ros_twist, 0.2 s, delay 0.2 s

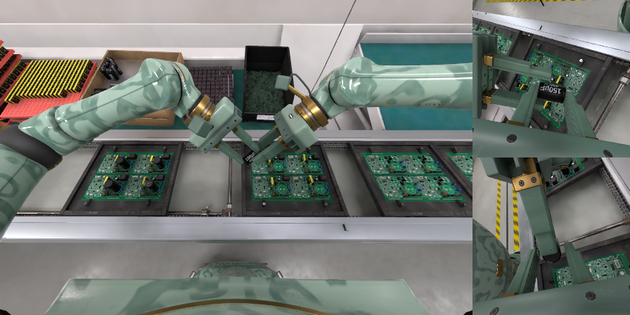R 423 -51 186, -24 71 -66, 94 -1 -34, 38. L 423 -24 188, -24 -71 -67, -25 71 -66, 37. Base. Head 0 57. Camera 213 0 494, 54 0 -84, 0 -100 0

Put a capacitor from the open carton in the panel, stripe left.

right_twist: {linear: {x: -0.002, y: -0.001, z: 0.001}, angular: {x: 0.02, y: 0.00, z: 0.00}}
right_gripper: {position: 0.000}
left_twist: {linear: {x: -0.003, y: 0.000, z: -0.001}, angular: {x: 0.00, y: 0.00, z: 0.00}}
left_gripper: {position: 0.029}
cmd_vel: {linear: {x: 0.000, y: 0.000}, angular: {z: 0.00}}
head: {pan: 0.00, tilt: 0.00}
